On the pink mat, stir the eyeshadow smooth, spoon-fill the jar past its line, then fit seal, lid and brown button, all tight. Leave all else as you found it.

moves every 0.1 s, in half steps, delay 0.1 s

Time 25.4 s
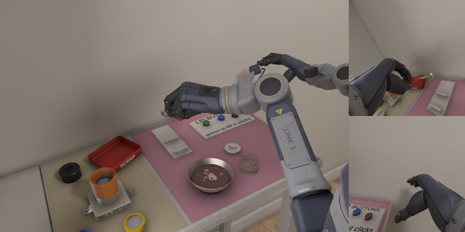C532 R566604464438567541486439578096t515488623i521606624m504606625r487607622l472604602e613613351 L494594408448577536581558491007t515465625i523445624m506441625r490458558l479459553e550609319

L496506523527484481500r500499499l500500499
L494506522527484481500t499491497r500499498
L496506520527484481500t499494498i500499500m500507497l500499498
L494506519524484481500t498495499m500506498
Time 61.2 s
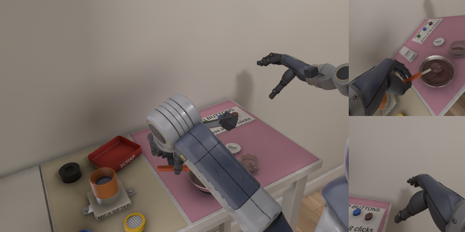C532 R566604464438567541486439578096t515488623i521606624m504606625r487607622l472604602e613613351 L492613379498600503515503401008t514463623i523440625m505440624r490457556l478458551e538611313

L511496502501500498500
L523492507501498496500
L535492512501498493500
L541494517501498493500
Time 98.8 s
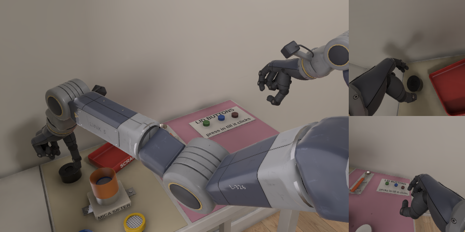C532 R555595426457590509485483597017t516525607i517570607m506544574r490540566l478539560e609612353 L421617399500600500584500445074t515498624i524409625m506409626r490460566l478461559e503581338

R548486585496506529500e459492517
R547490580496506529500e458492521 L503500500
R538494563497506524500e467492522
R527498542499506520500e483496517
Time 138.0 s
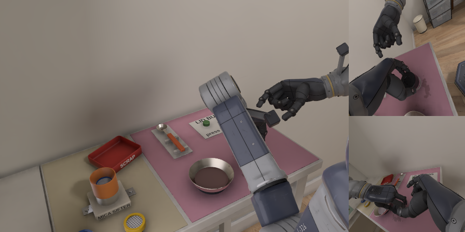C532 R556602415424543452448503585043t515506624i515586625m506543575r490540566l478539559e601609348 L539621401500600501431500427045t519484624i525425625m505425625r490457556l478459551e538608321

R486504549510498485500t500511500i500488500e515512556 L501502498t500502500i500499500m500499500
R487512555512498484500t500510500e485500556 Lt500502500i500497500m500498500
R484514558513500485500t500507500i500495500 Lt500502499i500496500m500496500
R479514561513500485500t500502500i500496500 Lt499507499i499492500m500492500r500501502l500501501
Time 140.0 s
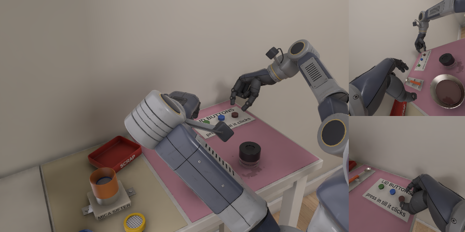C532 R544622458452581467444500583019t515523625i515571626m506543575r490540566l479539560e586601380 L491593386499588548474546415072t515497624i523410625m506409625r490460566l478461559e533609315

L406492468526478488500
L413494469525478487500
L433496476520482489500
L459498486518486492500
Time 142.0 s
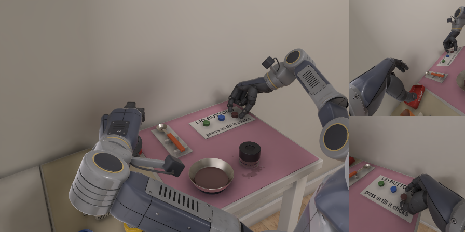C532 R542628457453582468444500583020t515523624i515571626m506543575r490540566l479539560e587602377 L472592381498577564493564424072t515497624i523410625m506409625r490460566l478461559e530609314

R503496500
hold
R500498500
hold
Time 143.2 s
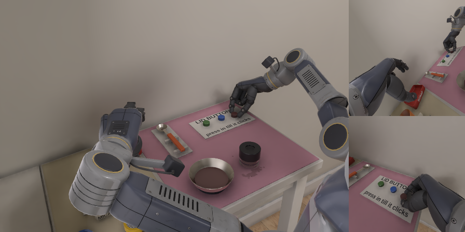C532 R542628457453582468444500583008t515530625i515562626m506543575r490540566l479539560e587602378 L472592381498577564493564424072t515497624i523410625m506409625r490460566l478461559e530609314

Rt501507498i501492497m500500498r500500498l500500498
Rt501512496i502489496m500500497r500500497l501500497
Ri502489496m500500497
R501492498t501513496i502489496m500500497r500500497l501501497
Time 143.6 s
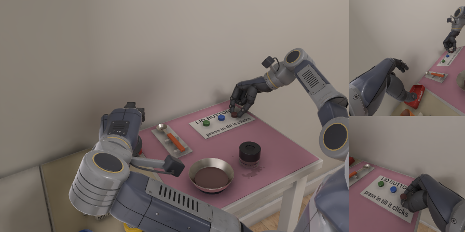C532 R542628457453582468444500583007t515530624i516561625m506543572r490540564l479539557e587602378 L472592381498577564493564424072t515497624i523410625m506409625r490460566l478461559e530609314

R501482498m500500497r500500497
R502464489500496500500t501512497m500500497l500500498
R503444476500490500500i502488497m500500497r500500497l500500498
R501438453500488500500
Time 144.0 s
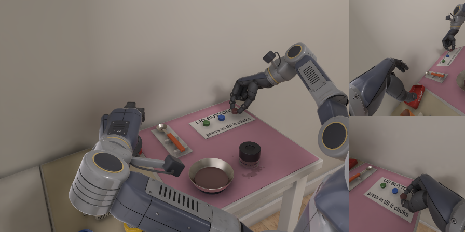C532 R542620454454582466441500581007t515531624i516561625m506544568r490540561l479539555e586602378 L472592381498577564493564424072t515497624i523410625m506409625r490460566l478461559e530609314

R499448428500488500500m500500497r500501497l500501498
R501462411500488500500
R502474403500488500500m500500497r500501498l500501498
R502482403499488502500
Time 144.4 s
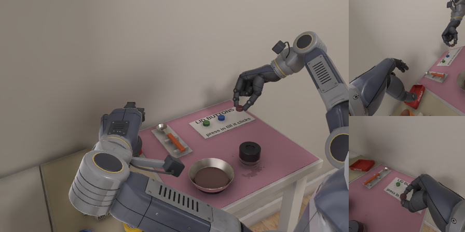C532 R542611436457583463435500576007t515531624i516561626m506544565r490541558l479541553e590606369 L472592381498577564493564424072t515497624i523410625m506409625r490460566l478461559e530609314

R502488403499488502500e545524449 L501498498
R503494402500488500500m500501498r500501499l500501499e557524449
R502500401498488499500
R501504413497488500500
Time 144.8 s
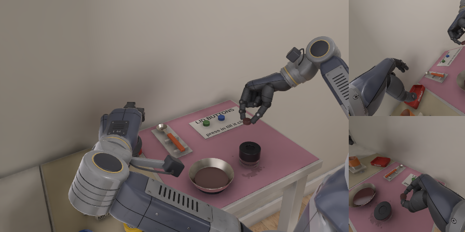C532 R542610412461583459428500569007t515531624i516561626m506545563r490542557l478542551e604611358 L472591381498577564493564424072t515497624i523410625m506409625r490460566l478461559e530609314

R502508430499488502500r499501499
R501508456499492502500
R502504483
hold
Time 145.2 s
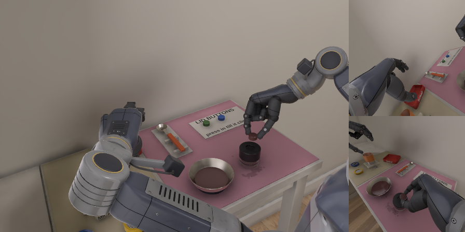C532 R542611404463582457425500566007t515531624i516561626m506545563r490542556l478542551e616614356 L472591381498577564493564424072t515497624i523410625m506409625r490460566l478461559e530609314

hold
R500500497
R497506492
R494514489
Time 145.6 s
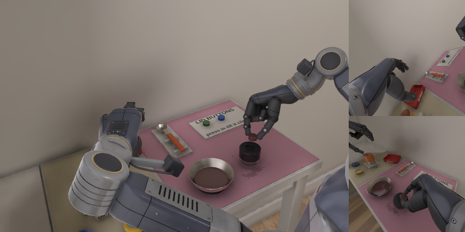C532 R542612404463582457424500566007t515531624i516561626m506545563r490542556l478542551e617614356 L472591381498577564493564424072t515497624i523410625m506409625r490460566l478461559e530609314

R494518489
R494516492
R498514496
R501510498
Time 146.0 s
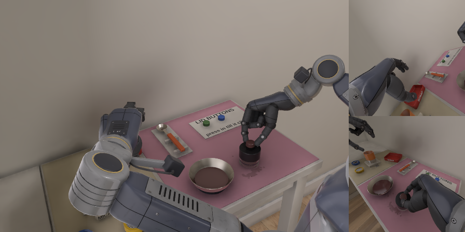C532 R540616402463582457424500566007t515531624i516561626m506545563r490542556l478542551e622614357 L472591381498577564493564424072t515497624i523410625m506409625r490460566l478461559e530609314

R501508498
R501506498
Rt502512497r500501500
R501502498
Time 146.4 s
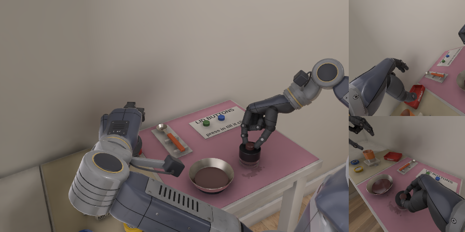C532 R540617402462582457425500566007t515531624i516561626m506545563r490542556l478542551e624614357 L472591381498577564493564424072t515497624i523410625m506409625r490460566l478461559e530609314

hold
hold
hold
Rt501510498i501490497
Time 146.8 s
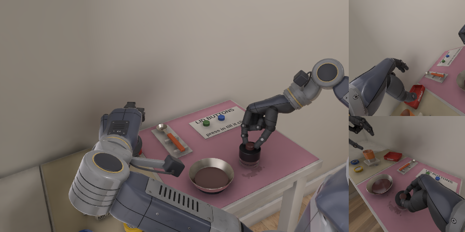C532 R541617402463582457425500566007t516531624i516561626m506545563r490543556l478542551e624614357 L472591381498577564493564424072t515497624i523410625m506409625r490460566l478461559e530609314

Rt500504499i500496499
Rt500499500i500501500
Rt500498500i500502500
Rt500497500i500503500
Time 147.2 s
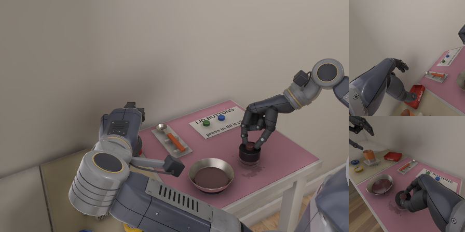C532 R540617402462582457425500566009t516529624i516562626m506545563r490543556l478542551e624614357 L472591381498577564493564424072t515497624i523410625m506409625r490460566l478461559e530609314

Rt500496500i500504500
Rt499493500i499508500m500499504r500498503l501498502
Rt498492500i499508500r500497504l500499503
Rt498493500i499508499m500500506r500498506l501498506
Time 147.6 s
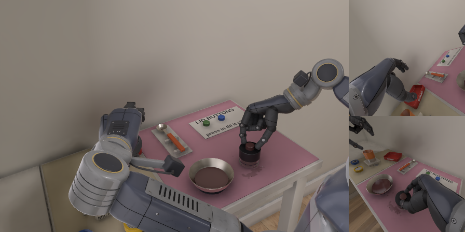C532 R540617402462582457424500566016t516525624i515568626m506544566r490541558l478540553e624614357 L472591381498577564493564424072t515497624i523410625m506409625r490460566l478461559e530609314

Rt498495500m500500506l500500504
R501500498t498496500m500500506l500500502
R501492498i500498500m500500505r500500502l500500502
R503480497t498498500r500500502
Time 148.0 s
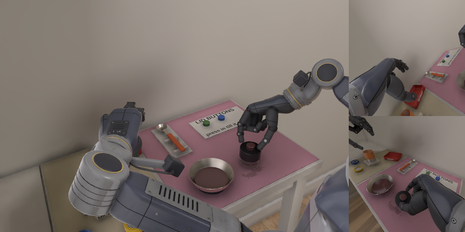C532 R540616402463582457424500566023t515520624i515573625m506544573r490540563l478540557e623614357 L472591381498577564493564424072t515497624i523410625m506409625r490460566l478461559e530609314

R511476491t500502500i500497500r500500502
R520482480t501504500r500500502l501500501
R523492477t501504500r500500502
R517500483l500500501
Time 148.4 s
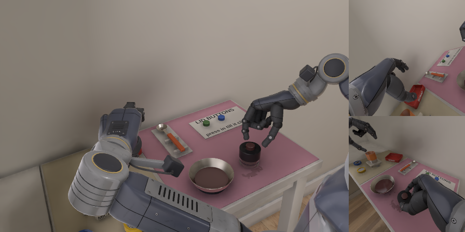C532 R544613398463582457425500566019t515523624i515570625m507544574r490540566l479540559e628614357 L472591381498577564493564424072t515497624i523410625m506409625r490460566l478461559e530609314

R509508492l500499501
R503512497t500501500
R501514498
R501514498
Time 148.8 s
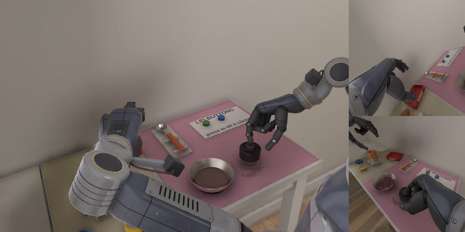C532 R544615398462582457425500566018t515524624i515570625m507544574r490540566l478539560e633613358 L472591381498577564493564424072t515497624i523410625m506409625r490460566l478461559e530609314

R503516500i500499501
R504520498
R503522497i499500501
R503524497
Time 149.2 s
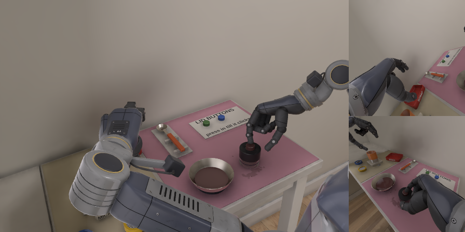C532 R544615398460582458425497566017t515524624i516569625m506544574r490540566l478539560e635613359 L472591381498577564493564424072t515497624i523410625m506409625r490460566l478461559e530609314

R503524497i498501501
Ri497501501
R502518494
R502510494i497502501
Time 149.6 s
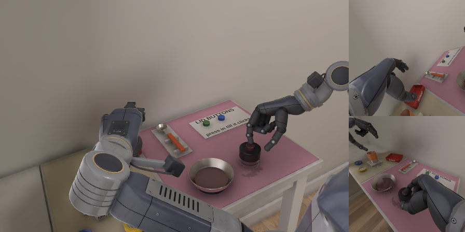C532 R544615398460581458425497566017t515524624i516568625m506544574r490540566l478539560e636613359 L472591381498577564493564424072t515497624i523410625m506409625r490460566l478461559e530609314

R503502497
R503494497i498502500
R503484497
R501474498
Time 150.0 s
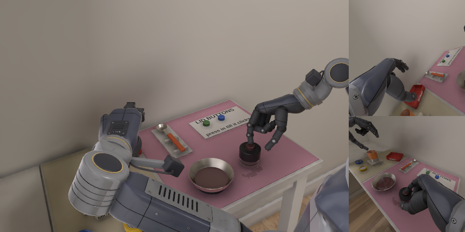C532 R544613398462582457425500566018t515524624i514570626m507544574r490540566l478539560e631614358 L472592381498577564493564423072t515497624i523410625m506409625r490460566l478461559e530609314

R501478498i500499499
hold
Ri501499500
hold
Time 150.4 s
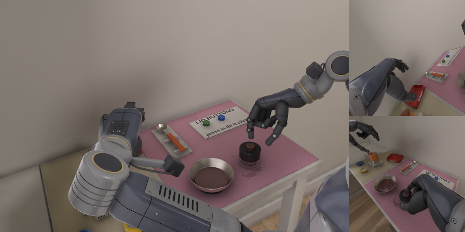C532 R544611398463582457425500566017t515524624i515569625m507544574r490540566l478539560e627614357 L472591381498577564493564424072t515497624i523410625m506409625r490460566l478461559e530609314

R503498500t500497500i500504500
R507486504t500488500i500512500
R512470511t500481500i500520500
R531466535t500479500i500521500e410494493
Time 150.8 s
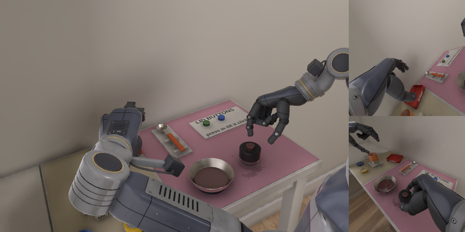C532 R546607399462582457425500566033t515514624i515581626m506544574r490540566l478539560e622614357 L472591381498577564493564424072t515497624i523410625m506409625r490460566l478461559e530609314

R552470562
R565474572
R566474576t500497500
R555476564e445480572
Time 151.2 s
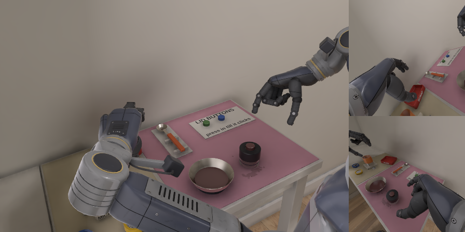C532 R558601414462582457425500566055t515500624i515594625m506544574r490540566l479539560e598610363 L472592381498577564493564424072t515497624i523410625m506409625r490460566l478461559e530609314

R543482551e509496569
R538486541e547506562
R538486538e556506557
R538486541e556502557
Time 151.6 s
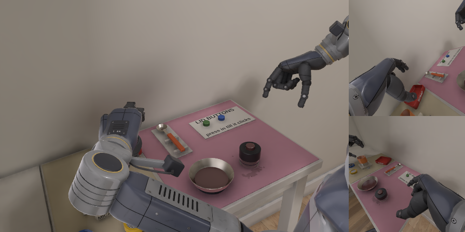C532 R568597426463582456424500565055t515499624i515594625m506544574r490540566l479539560e605610377 L472591381498577564493564424072t515497624i523410625m506409625r490460566l478461559e530609314

R535486541e550498552
R523492525e530496529
Re511498509
R501498498
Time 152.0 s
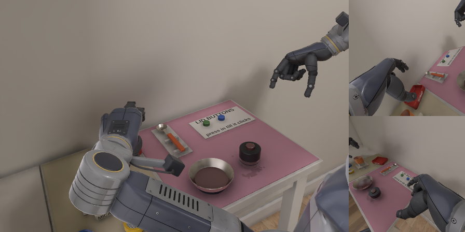C532 R572596431463582456424500565055t515499624i515594625m506544574r490540566l479539560e612609384 L472591381498577564493564423072t515497624i523410625m506409625r490460566l478461559e530609314

hold
hold
hold
hold
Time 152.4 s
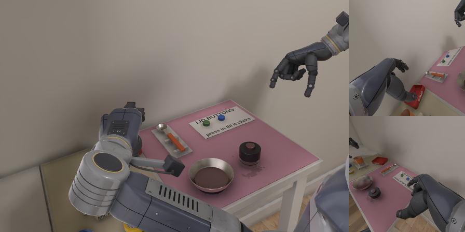C532 R572596431462582457424500566055t515499624i515594625m506544574r490540566l479539560e612609384 L472591381498577564493564423072t515497624i523410625m506409625r490460566l478461559e530609314

hold
hold
hold
hold
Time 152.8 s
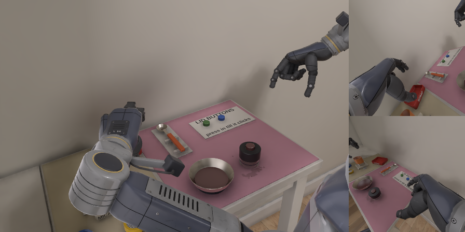C532 R572596431462582457424500566055t515499624i515594625m506544574r490540566l479539560e612609384 L472591381498577564493564424072t515497624i523410625m506409625r490460566l478461559e530609314

hold
hold
hold
hold
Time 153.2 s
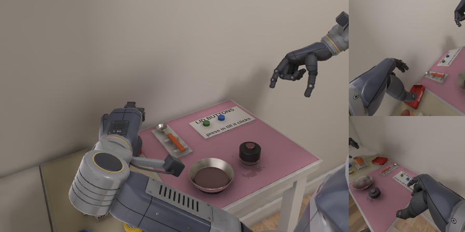C532 R572596431462582457424500566055t515499624i515594625m506544574r490540566l479539560e612609384 L472591381498577564493564424072t515497624i523410625m506409625r490460566l478461559e530609314

hold
hold
hold
hold
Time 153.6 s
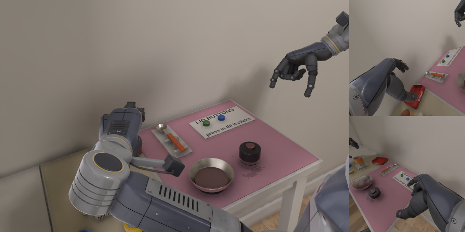C532 R572596431462582457424500566055t515499624i515594625m506544574r490540566l479539560e612609384 L472591381498577564493564424072t515497624i523410625m506409625r490460566l478461559e530609314

done
